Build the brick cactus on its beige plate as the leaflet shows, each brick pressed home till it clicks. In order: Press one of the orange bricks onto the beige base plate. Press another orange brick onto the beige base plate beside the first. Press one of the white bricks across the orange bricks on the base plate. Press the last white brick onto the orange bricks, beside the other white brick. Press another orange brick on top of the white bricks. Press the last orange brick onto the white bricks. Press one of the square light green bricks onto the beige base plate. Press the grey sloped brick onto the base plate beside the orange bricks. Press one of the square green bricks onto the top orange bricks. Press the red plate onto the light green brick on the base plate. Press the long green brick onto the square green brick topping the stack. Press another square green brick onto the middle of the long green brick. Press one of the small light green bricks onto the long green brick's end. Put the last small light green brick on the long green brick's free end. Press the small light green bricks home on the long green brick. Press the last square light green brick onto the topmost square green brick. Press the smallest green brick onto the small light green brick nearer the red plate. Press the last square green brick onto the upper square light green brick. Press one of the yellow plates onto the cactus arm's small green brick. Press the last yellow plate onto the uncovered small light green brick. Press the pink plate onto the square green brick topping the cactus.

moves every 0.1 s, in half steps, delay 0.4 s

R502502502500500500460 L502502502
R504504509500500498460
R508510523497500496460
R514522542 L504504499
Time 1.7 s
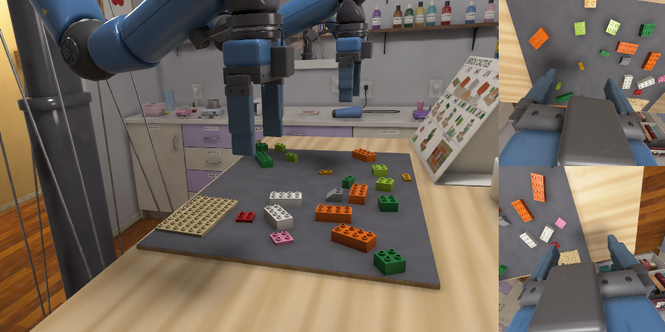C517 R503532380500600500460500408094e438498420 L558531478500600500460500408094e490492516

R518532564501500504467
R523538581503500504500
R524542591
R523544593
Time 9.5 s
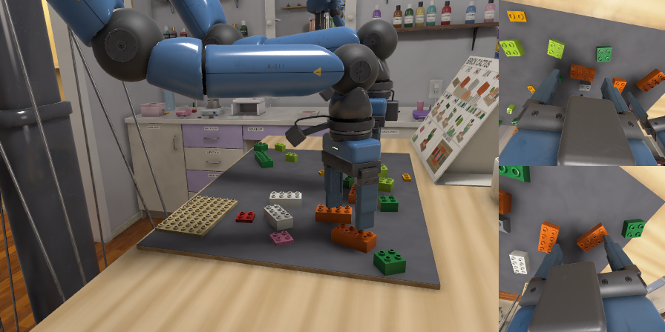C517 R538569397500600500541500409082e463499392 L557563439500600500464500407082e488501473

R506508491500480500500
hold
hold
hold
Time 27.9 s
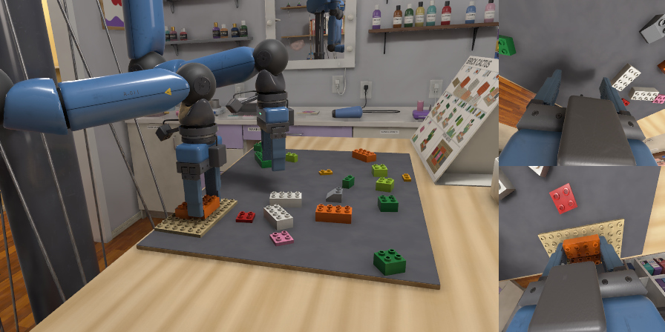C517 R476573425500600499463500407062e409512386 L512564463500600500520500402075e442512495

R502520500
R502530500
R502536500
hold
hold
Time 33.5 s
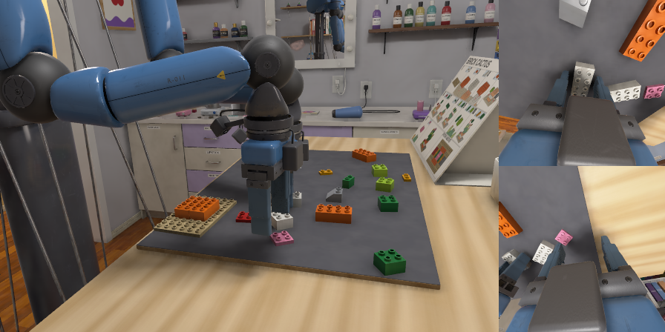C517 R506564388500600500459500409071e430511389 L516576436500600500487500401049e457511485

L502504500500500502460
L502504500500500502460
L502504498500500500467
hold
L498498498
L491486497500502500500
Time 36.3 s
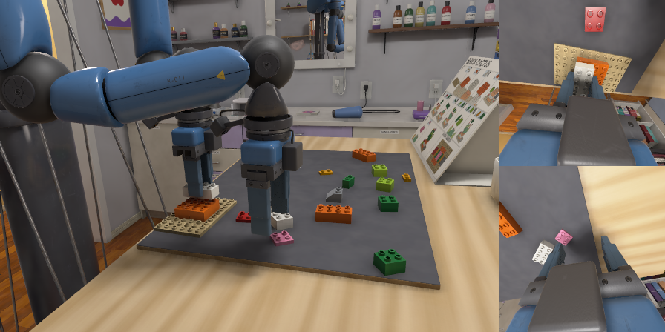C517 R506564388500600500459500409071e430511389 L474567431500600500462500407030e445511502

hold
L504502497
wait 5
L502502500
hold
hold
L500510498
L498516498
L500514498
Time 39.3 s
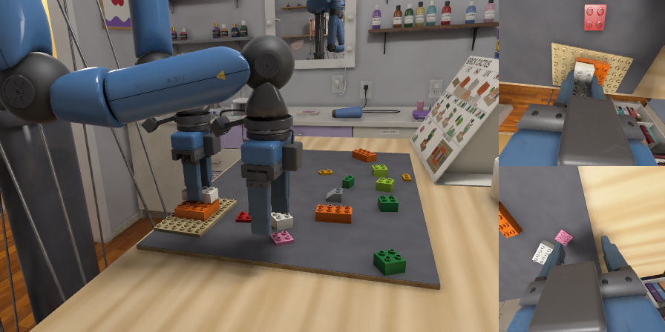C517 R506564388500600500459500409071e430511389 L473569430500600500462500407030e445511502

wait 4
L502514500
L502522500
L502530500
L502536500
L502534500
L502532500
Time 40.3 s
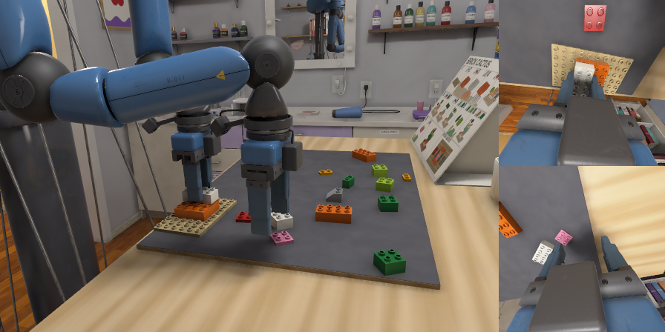C517 R506564388500600500459500409071e430511389 L474569430500600500463500407030e445511502

L502524500
L502514500
L502508500
L502504500
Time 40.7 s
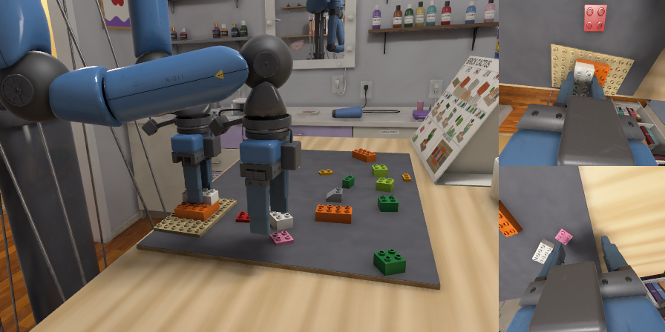C517 R506564388500600499459499409071e430511389 L474570430500600500463500407030e445511502

hold
hold
R502504500500500500506 L502504500500500502519
hold
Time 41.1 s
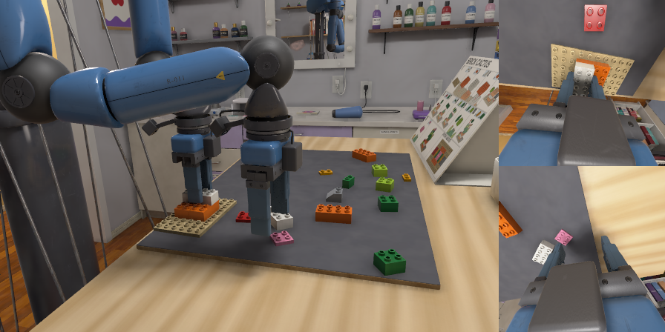C517 R506564388500600500459500409071e430511389 L474570430500600500463500407030e445511503

hold
L502504498500500500500
hold
L502502500
R505506507500498500500 L502494500
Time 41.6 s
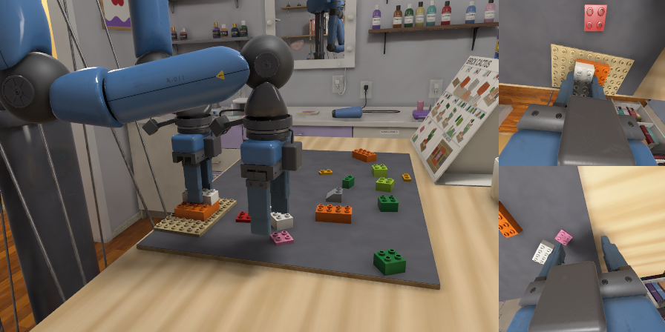C517 R506564388500600500459500409071e430511389 L474570430499600500462500407044e445511503

R505508517500496500500 L504480499
R508512531500486500500 L512470510
R510514543500472500500 L527466528500504500500
R511514553500460500500 L543476549500510500500
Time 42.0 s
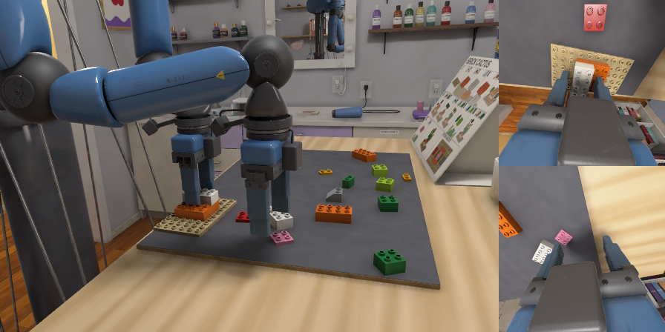C517 R506564388500600500460500409077e430511389 L473569430500600500462500407049e445511503

R512516555500454500500 L559492567502514500500
R514516556502452500500 L568504575502516500500
R514514554502452500500 L573508576500518500500
R511514551500454500500 L575510576500518500500
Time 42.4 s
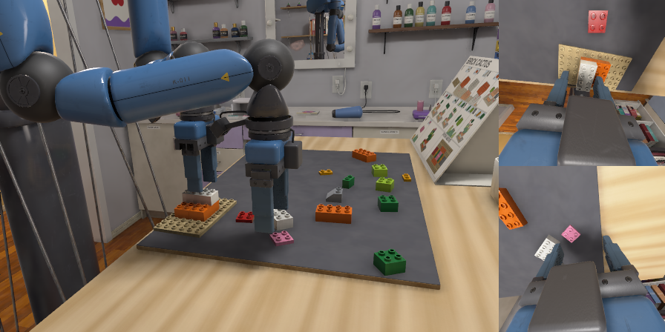C517 R507566394500600499470500405077e430511390 L476563433500600500461500408049e444511504

R510514547500458500500 L574512574502518498500
R509512537500466500500 L574514574502520498500
R506510523500478502500 L576514574502520500500
R504508513500488502500 L578514571502518500500
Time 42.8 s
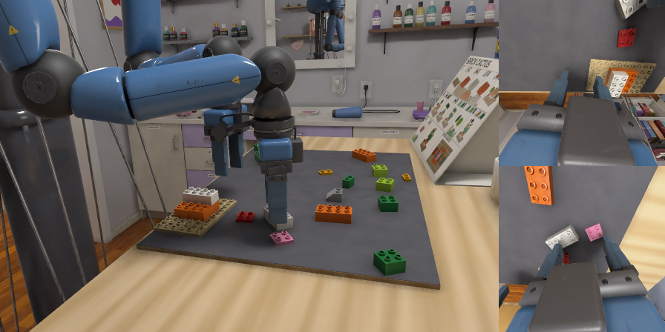C517 R509568408500600500510500401077e434510393 L492562451499600499449499414049e435510503

L579514569502518498500
L583514566502518498500
L583514566502518500500
L585514566502520500500
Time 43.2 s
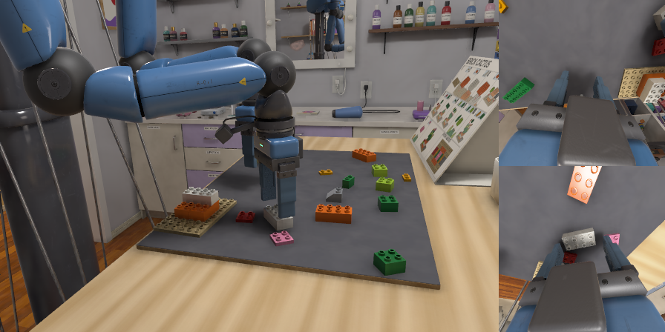C517 R510570415500600499531499405077e436509394 L505564466499600499439499421049e436511497

L587514564502520500500
L588514561502518500500
L590512559502518500500
L591512555502518498500
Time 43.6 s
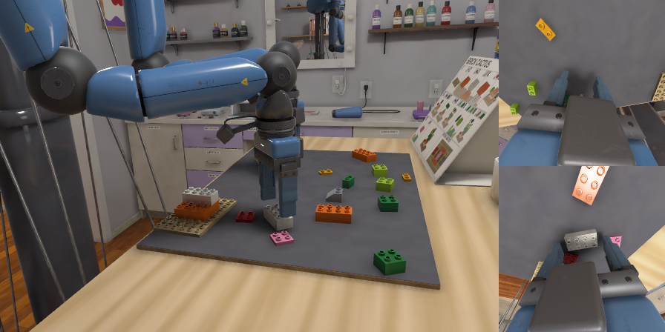C517 R510570416500600499533500406077e436509395 L522566481499600499429499430049e447512492

L594512550502518498500
L598510546502518500500
L599510543500518500500
L596508536500518500500
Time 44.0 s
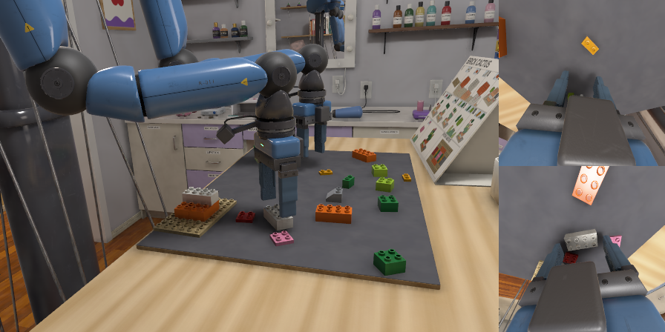C517 R510570416500600499533500406077e436509395 L543568497499600500418499442049e469510492

L588508525502516500500
L572506516502512498500
L550506509500508498500
L531506503
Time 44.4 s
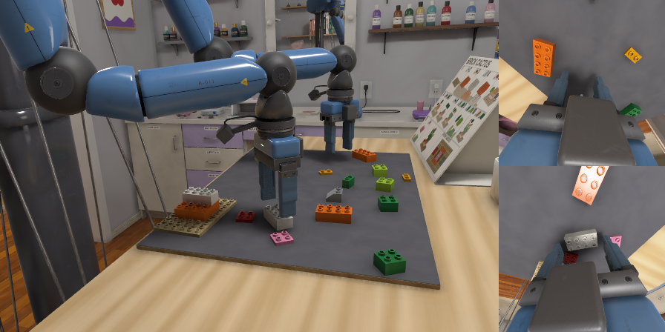C517 R510570416500600499533500406077e436509395 L563570507499600499411499454049e491502497

hold
hold
hold
L506506501
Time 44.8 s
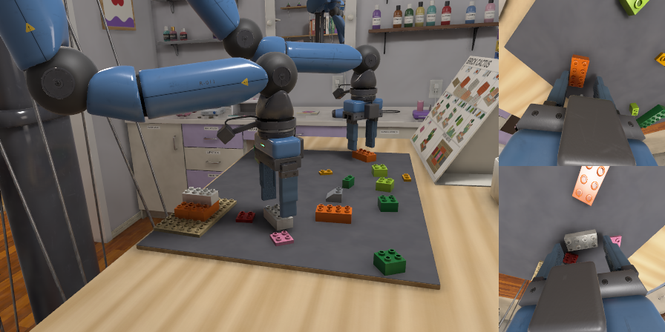C517 R510570416500600499533500406077e436509395 L576570510500600500408500462049e503495499

hold
hold
hold
hold
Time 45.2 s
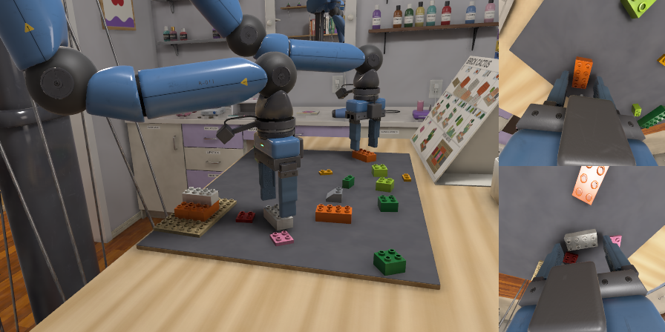C517 R510570416500600499533500406077e436509395 L577570510500600500408500462049e503494498

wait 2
R504508501
R504514501
R502524502
R502532500
R502528500 L506506501
R504518499
hold
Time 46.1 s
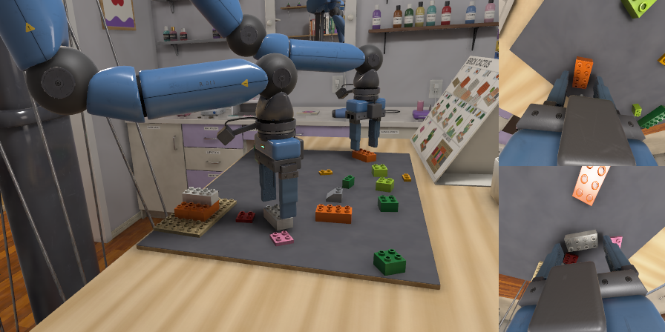C517 R510572416500600499533500406077e437509395 L577570510500600500408500462049e503494499

hold
L506506499
hold
R502504500502500500460
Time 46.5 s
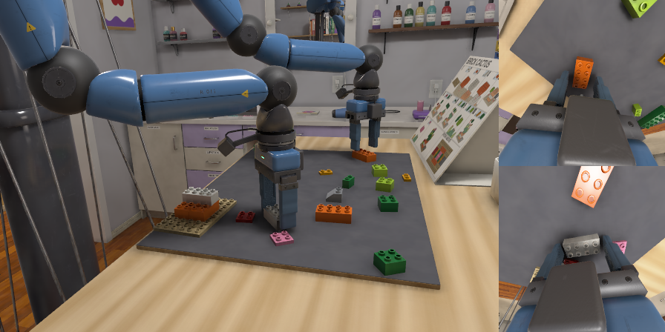C517 R510576416500600499533500406077e437509395 L577570510500600500408500462049e503494499

R504504499502500500460
R504504499500500500460
hold
R502504500500500500460
R502504500500500500490
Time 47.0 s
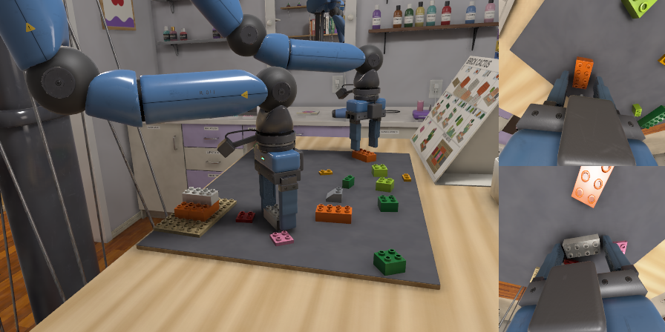C517 R510576416500600500533500406077e437509395 L577570510500600500408500462049e503494499

R502502500500500500490
R498490500500498500490
R488476502500492500500
R470462505500478500500
R451452509500464500500
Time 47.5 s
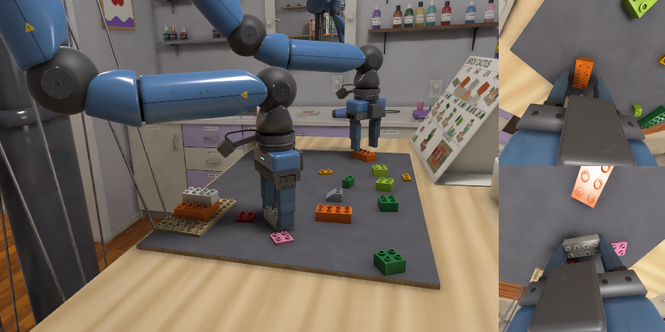C517 R510576416500600500533500406062e437509395 L577570510500600500408500462049e503494499

R431454512500452502500
R415464513500446502500
R407476515500444500500
R405488517500444500500
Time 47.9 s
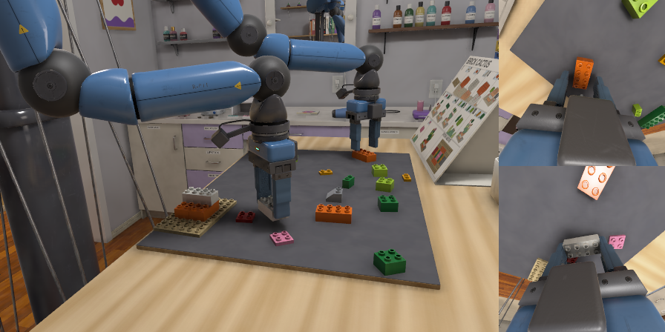C517 R507570417501600500541500409062e433510394 L577570510500600500408500462049e503494499

R413500515498448502500
R427510511500454502500
R448514507500468502500
R470514505500480502500
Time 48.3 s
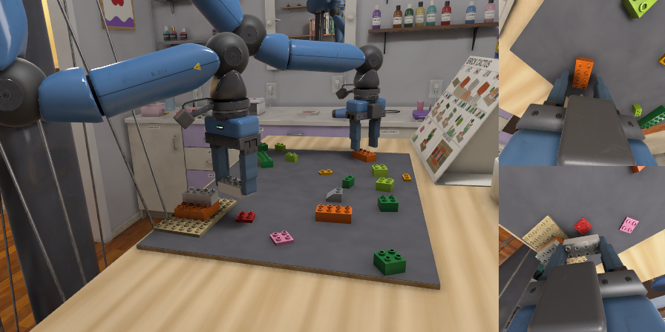C517 R486560420501600500576499435062e413512388 L577570510500600500408500462049e503494499

R488510502
hold
R502502500500500500500
hold
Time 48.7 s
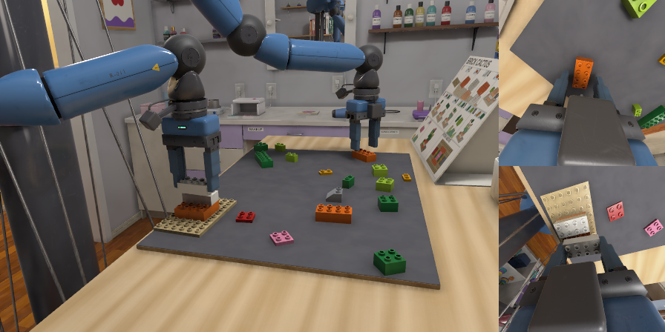C517 R472562423501600500592499460062e404511383 L577570510500600500408500462049e503494499

hold
hold
R504504499
hold
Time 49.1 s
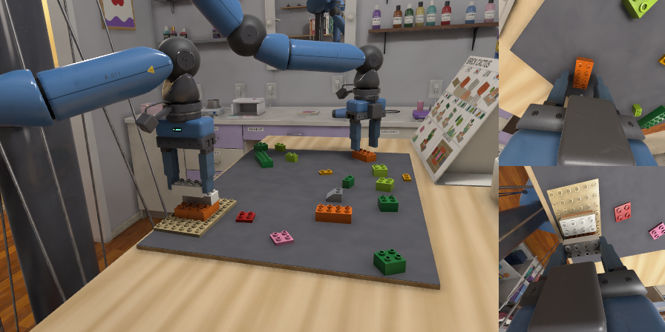C517 R470562423500600500593500463062e404511383 L577570510500600500408500462049e503494499

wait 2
R502506498
R502510498
R502514498
R502516500
R502520502
R502524502
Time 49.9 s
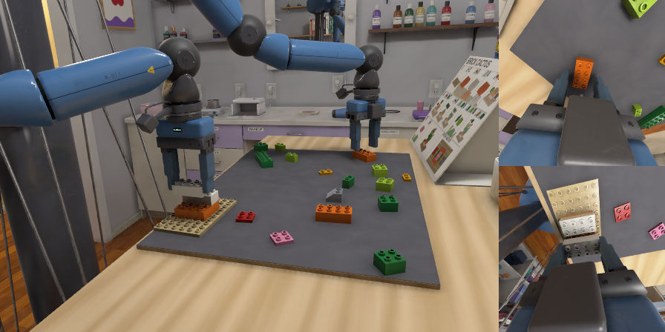C517 R471562423500600500593500462062e404511383 L577570510500600500408500462049e503494499

R504522501
R504516499
R504510499
R502508500
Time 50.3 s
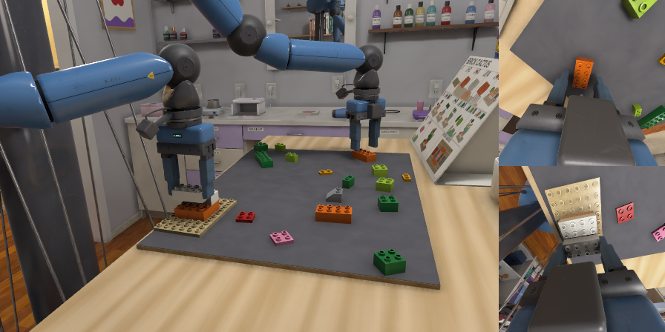C517 R470566423500600500593500462062e404511383 L577570510500600500408500462049e503494499

R502508500
hold
hold
hold
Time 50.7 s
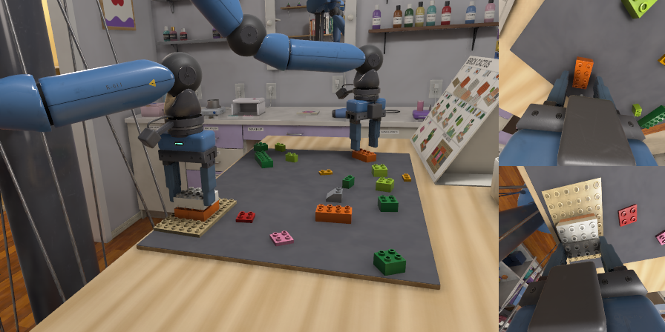C517 R471568423500600500593500462062e404511383 L577570510500600500408500462049e503494499

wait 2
R502506500
R502504500
R502502500
R500504500
hold
R502506498
hold
R502506498
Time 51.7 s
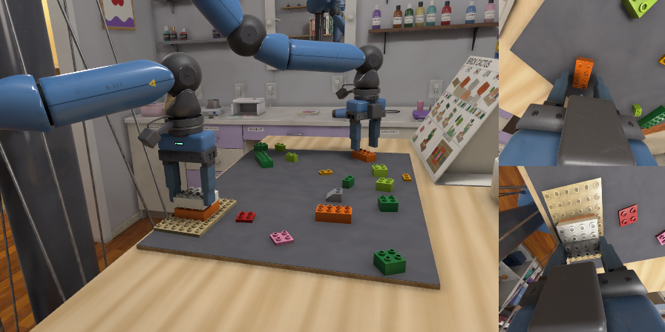C517 R470568423500600500593500462062e404511383 L577570510500600500408500462049e503494499

R502508500500500500500
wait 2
R502514500
R502524500
R502532500 L508512499
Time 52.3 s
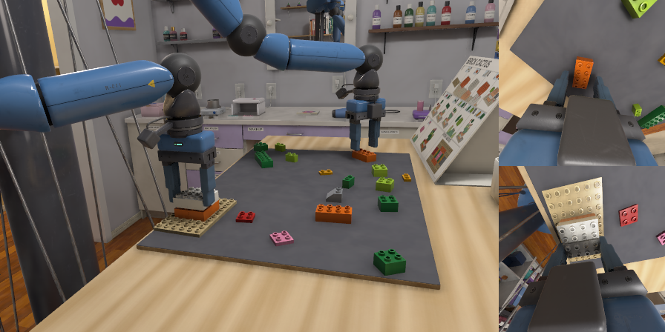C517 R470569423501600500593500462062e404511383 L577570510500600500408500462049e503494499

R502536500 L508518499
R502536498 L508528499
R502534498 L510538500
R502524498 L512534500
R502516498 L512522500
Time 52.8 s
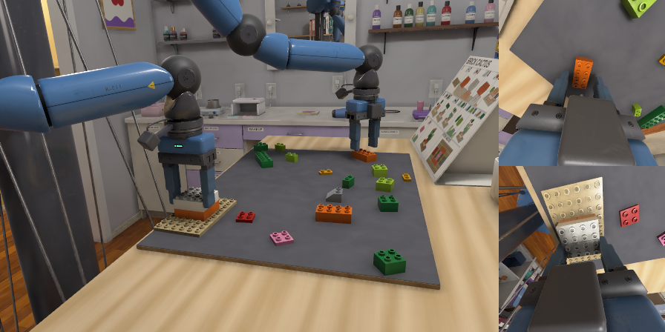C517 R470569423500600500593500462062e404511383 L577570510500600500408500462049e503494498

R502508498 L510512500
R502504500
hold
hold
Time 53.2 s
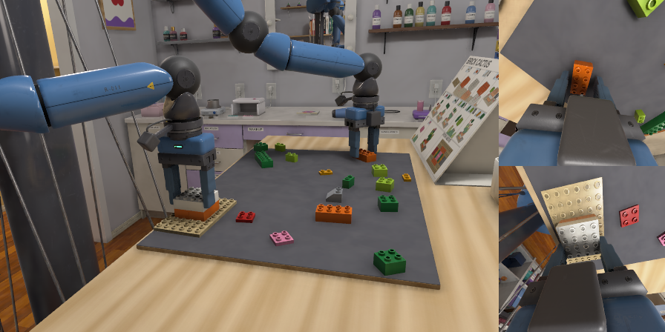C517 R470570423501600500593499462062e404511383 L577576510500600500408500462049e505493499

hold
R502504500500500502513 L506508501500500500460
L508508501500500500460
L508508499500500500460
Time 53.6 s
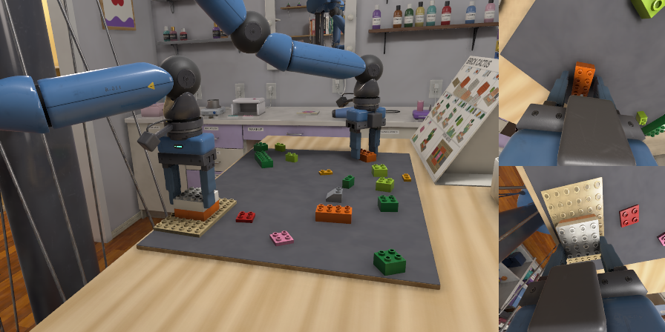C517 R470570423501600500593499462062e404511383 L577576510500600500408500462049e505493499

hold
L506508501500500500460
L506508501500500500467
R504500499 L506506499
R504486499 L501494496
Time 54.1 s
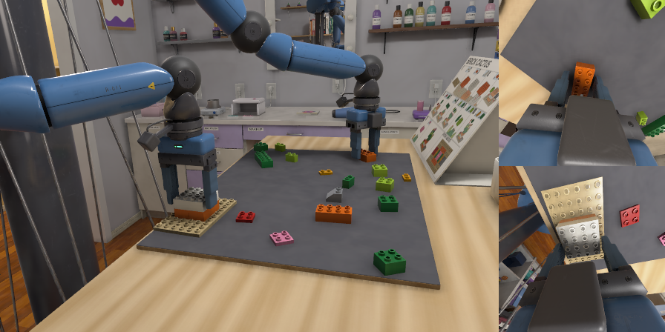C517 R470570423500600500593500462075e404511383 L577576510500600500408500462032e505493499

R505472495 L492482491
R523464482 L469478475500504502500
R545466468500502500500 L446480457500510502500
R567484452 L431482445500514500500
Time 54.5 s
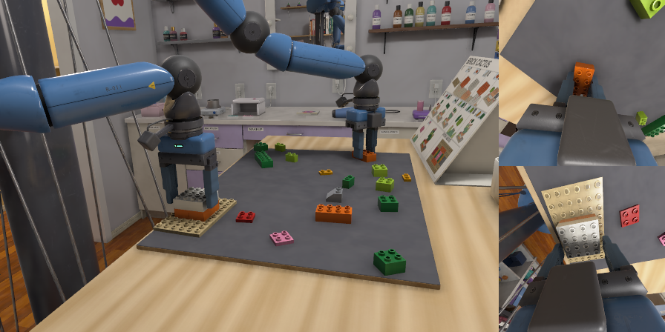C517 R471568423500600500593500462075e404511383 L577575510500600500408500462030e504494498

R582504439498502500500 L424484440500516500500
R592514435498504500500 L422488437500518502500
R592518435 L422490437500518502500
R583516440500504500500 L420490437500518502500
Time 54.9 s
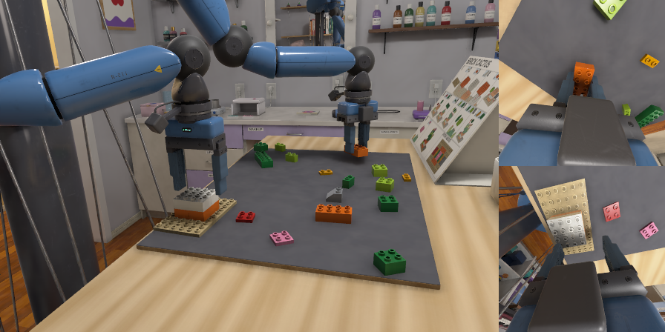C517 R477561418500600501592500462075e406511385 L568570503500600500406500466030e495500496

R572514450 L420492437498518502500
R553510464498502498500 L420492437498518502500
R533506478 L418492438500518500500
R516506489 L418494438500518500500
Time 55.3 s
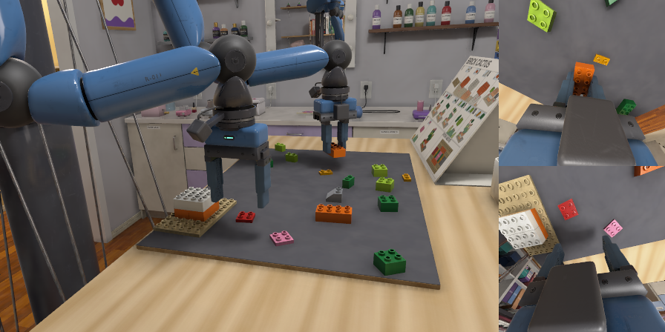C517 R498563403500600501591501459075e422512390 L548565488500600501402501481030e471510490

L420494437498518502500
R502504500 L420494437498516502500
L420496437498518502500
L422498437498518500500
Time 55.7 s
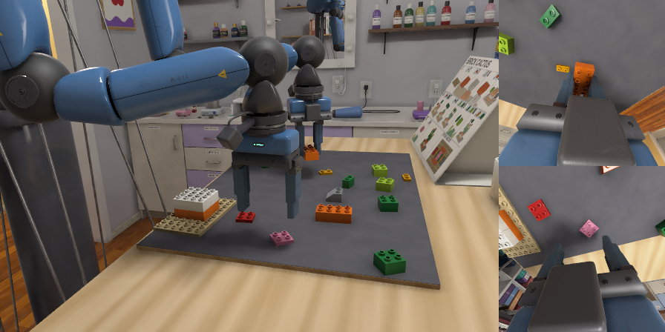C517 R506564397500600500591500458075e429511390 L529563474501600501400501494030e454512490

L422498437498518500500
L420498437500518502500
L420500437500516502500
L419502435498516502500
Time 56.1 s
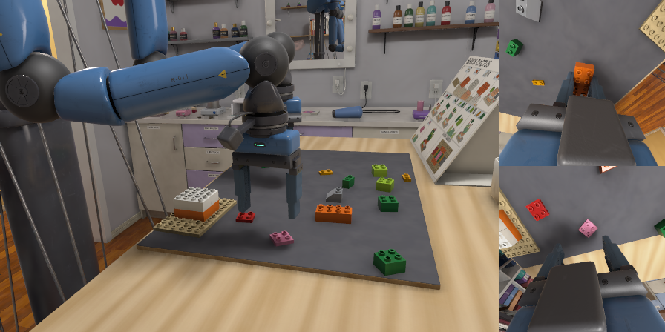C517 R506564397500600500591500458075e429511390 L511560461500600500400500507030e443512495

L420504437498518502500
L420504437498518502500
L420508437498518502500
L427512442498516502500
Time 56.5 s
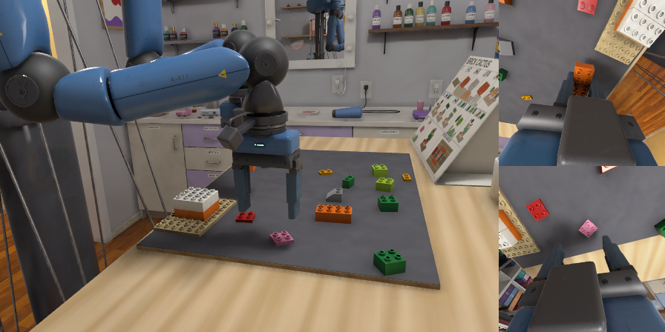C517 R506564397500600500591500458075e429511390 L493559447500600501402500520030e440511501

L438514450498512502500
L457514463498510500500
L475514476500506500500
L490512488500502502500
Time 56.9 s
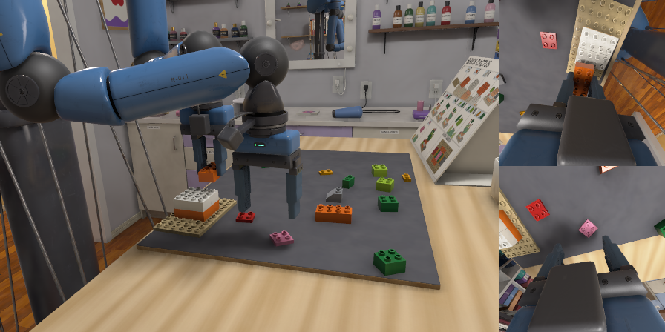C517 R506564397500600500591500458075e429511390 L475560434500600501406500533030e444511504

hold
hold
hold
hold
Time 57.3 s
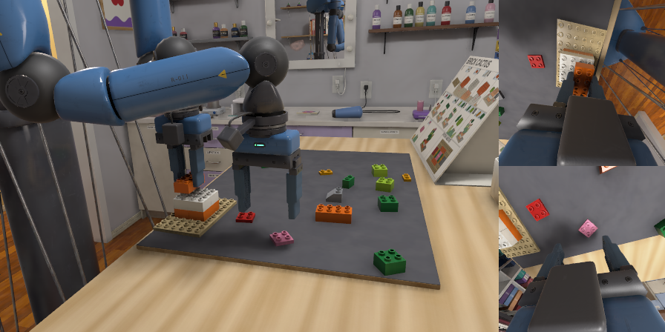C517 R506564397500600500591500458075e429511390 L468562429500600500407500537030e446511503

hold
hold
hold
L502502498
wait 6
L502508498500502500500
L501512496
L501510496
L502508498
